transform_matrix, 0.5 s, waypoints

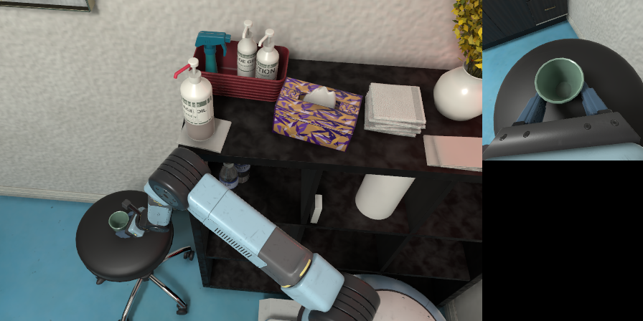R 860 -343 613, 70 -14 -70, -20 -98 0, 64. Camera 394 300 2031, 4 -57 -82, -100 -9 1
matrix: 0.684 -0.198 0.703 0.860 -0.137 -0.980 -0.143 -0.343 0.717 0.001 -0.697 0.613; gripper: 0.064

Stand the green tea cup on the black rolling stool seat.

matrix: 0.683 -0.189 0.705 0.861 -0.131 -0.982 -0.136 -0.343 0.718 0.001 -0.696 0.611; gripper: 0.094
